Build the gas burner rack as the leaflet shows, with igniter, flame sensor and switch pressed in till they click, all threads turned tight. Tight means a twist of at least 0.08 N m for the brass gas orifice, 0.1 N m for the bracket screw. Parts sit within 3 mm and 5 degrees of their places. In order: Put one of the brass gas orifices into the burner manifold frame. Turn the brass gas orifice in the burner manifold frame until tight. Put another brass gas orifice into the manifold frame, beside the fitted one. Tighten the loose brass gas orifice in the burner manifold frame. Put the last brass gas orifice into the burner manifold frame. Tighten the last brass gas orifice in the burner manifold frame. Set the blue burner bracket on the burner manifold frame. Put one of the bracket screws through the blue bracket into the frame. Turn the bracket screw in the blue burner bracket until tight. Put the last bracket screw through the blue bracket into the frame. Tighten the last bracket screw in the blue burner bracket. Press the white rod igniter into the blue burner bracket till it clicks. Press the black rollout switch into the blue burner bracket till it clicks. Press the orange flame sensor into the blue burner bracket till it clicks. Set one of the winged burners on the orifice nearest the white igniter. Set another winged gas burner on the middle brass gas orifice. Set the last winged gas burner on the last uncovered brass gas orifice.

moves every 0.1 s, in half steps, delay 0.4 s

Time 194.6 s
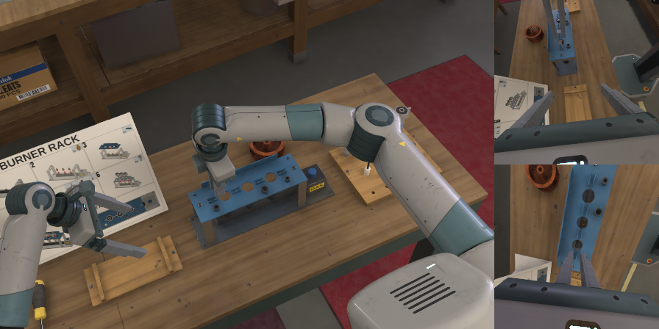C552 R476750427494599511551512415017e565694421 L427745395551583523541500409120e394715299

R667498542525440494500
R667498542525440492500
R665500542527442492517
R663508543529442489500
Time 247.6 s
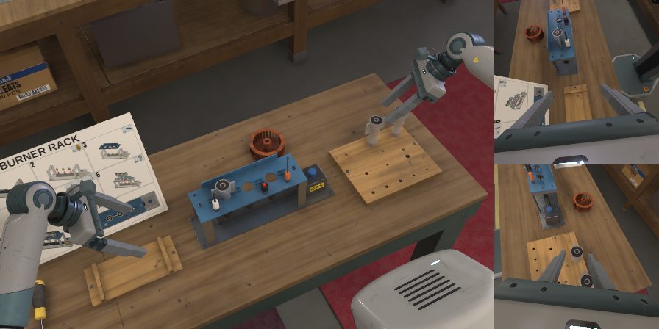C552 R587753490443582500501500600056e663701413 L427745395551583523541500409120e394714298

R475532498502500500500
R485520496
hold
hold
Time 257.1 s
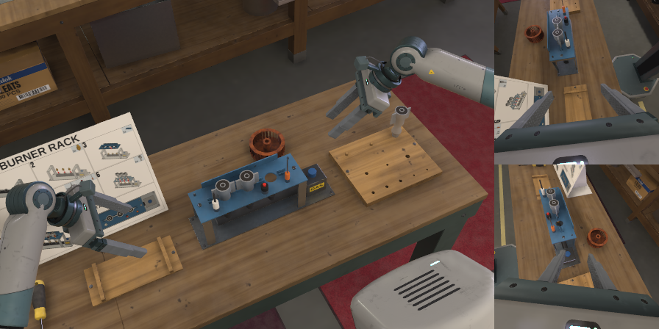C552 R548737466442582500501500600056e656694417 L427745395551583523541500409120e394714298

R644510578
R644514578
R637520573
R613540561
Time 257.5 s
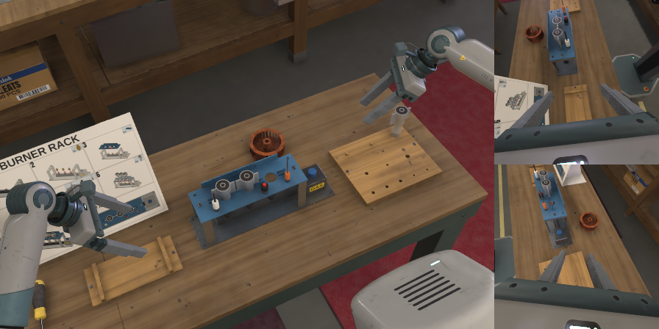C552 R572739480442582500500500600056e663696413 L427745395551583523541500409120e394714298

R584560543
R549564527
R524554512
R509534505
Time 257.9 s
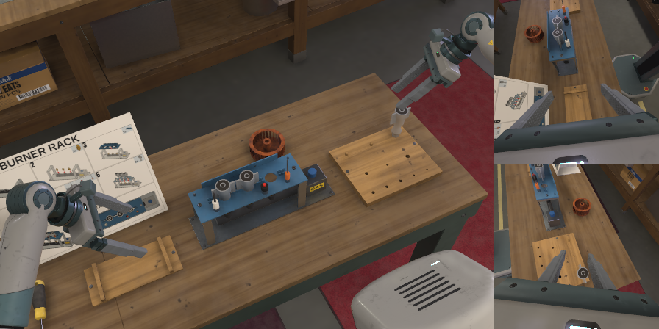C552 R596741493442581500500500600056e663697413 L427745395551583523541500409120e394714298

hold
hold
hold
hold
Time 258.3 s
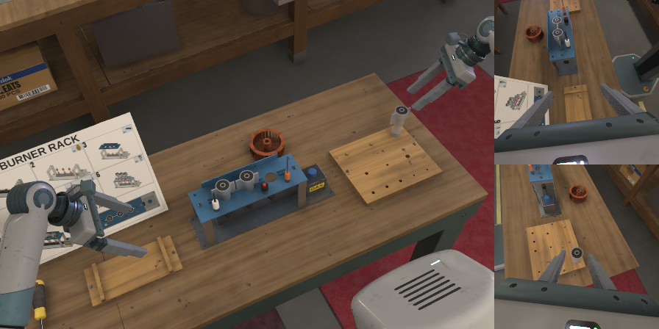C552 R607751499442582500500501600056e661700415 L427745396551583523541500409120e394714298

hold
R497496496
R495496495
hold
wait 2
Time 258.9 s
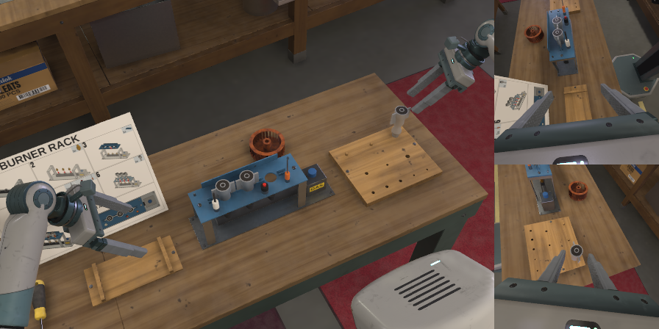C552 R607753499443582500501500600056e660701415 L427745395551583523541500409120e394714298

hold
hold
hold
hold
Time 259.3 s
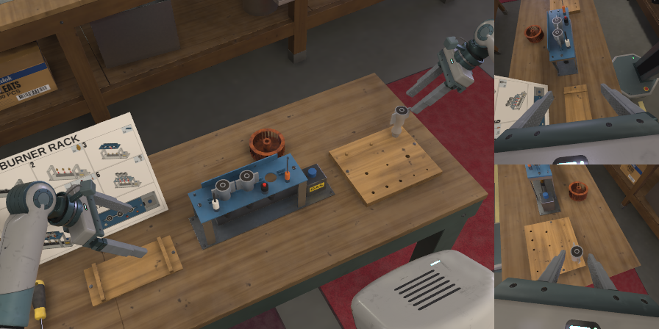C552 R607753499443582500501500600056e661701415 L427745395551583523541500409120e394714298

R488512498
R477528498
R467542497
R465544498
R469540499
R475530498e485508507
R485518496
R493508497
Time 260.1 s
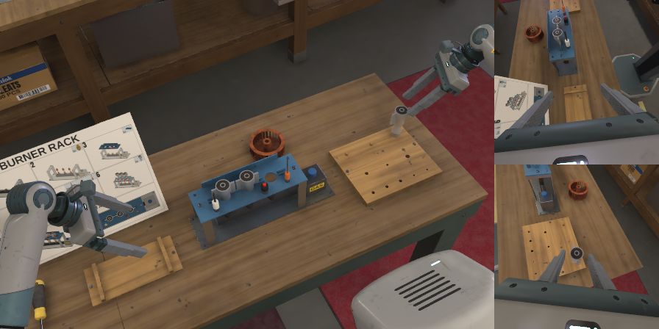C552 R604757499443582500501500600056e660703415 L427745395551583523541500409120e394714298

hold
hold
hold
R499498496500500500460
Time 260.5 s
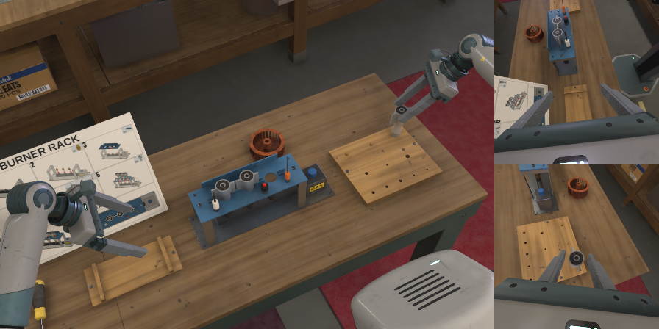C552 R599763499443582500501500600056e658705416 L427745396551583523541500409120e394714298

R499498496500500500460
R499496496500500500462
hold
hold
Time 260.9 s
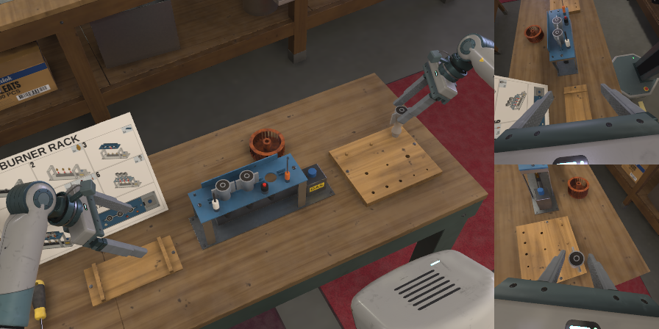C552 R599763499443582500501500600053e658705416 L427745395551583523541500409120e394714298

hold
R500470498
R497442496
R486406490
R470388478
R435392460
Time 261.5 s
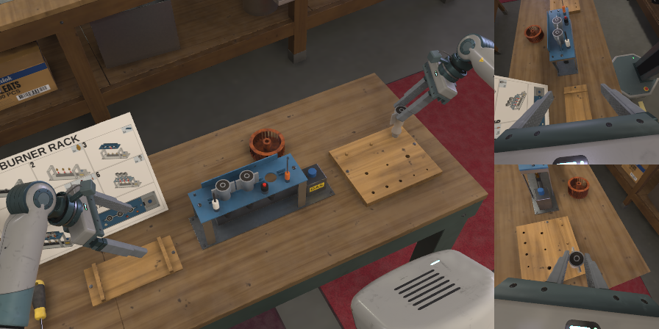C552 R599763499443582500501500600037e658705416 L427745396551583523541500409120e394714298

R401408441
R372430425
R359444417500500502500
R354452414e482480511
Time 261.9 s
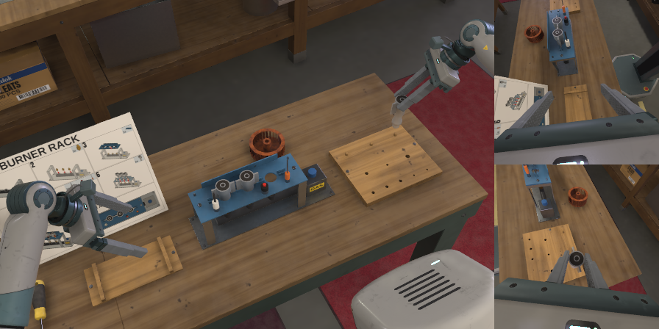C552 R596749498443582500501500600037e659700415 L427745395551583523541500409120e394714298

R354454412e470478517
R354456412e461474521
R354456412
R354458412
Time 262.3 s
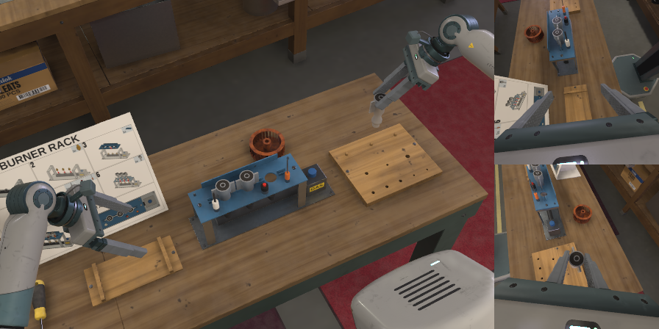C552 R576738486443582501501500600037e661696415 L427745395551583523541500409120e394714298

R354460412
R354468412
R354474410e412472532
R356480410e406474531
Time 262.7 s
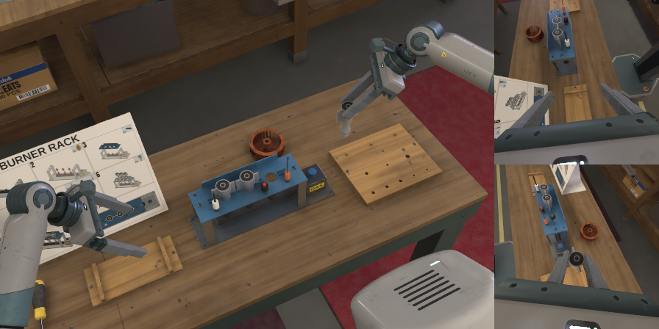C552 R552731473443582501501500600037e656692417 L427745395551583523541500409120e394714298

R360488409e405474527
R373500417
R393512428
R427528451
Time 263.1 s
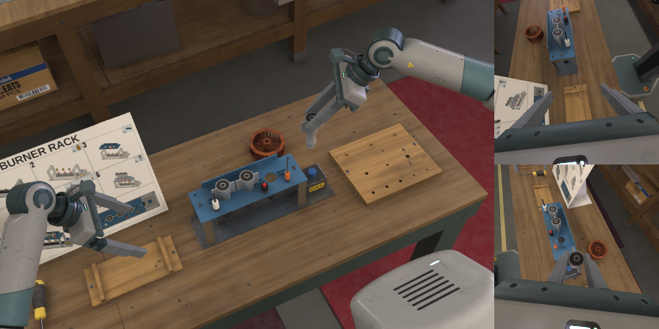C552 R528727459443582501501500600037e644687422 L427745395551583523541500409120e394714298

R459534472
R486528488
hold
hold
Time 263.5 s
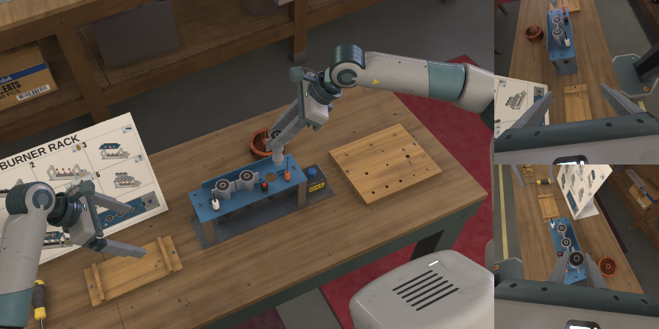C552 R507727446443582501501500600037e630684426 L427745395551583523541500409120e394714298

hold
R502498498
hold
hold
